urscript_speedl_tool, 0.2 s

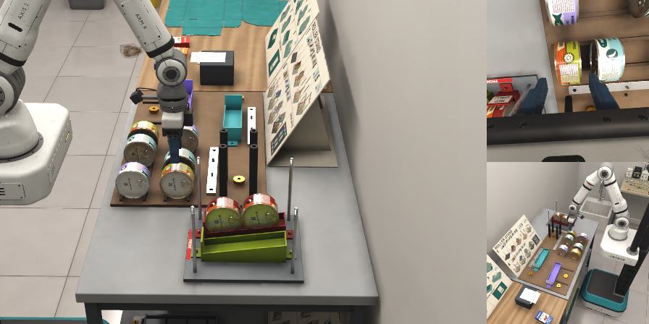R -157 906 1465, 0 100 -1, 1 1 100, 57. Base. Camera 1044, 0 54 84, 100 -1 0

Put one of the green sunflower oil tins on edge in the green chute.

speedl(in_tool([0.004, 0.007, 0.047, 0.00, 0.00, 0.00]), a=5)
rq_move(122)
set_base([0.000, 0.000, 0.00])
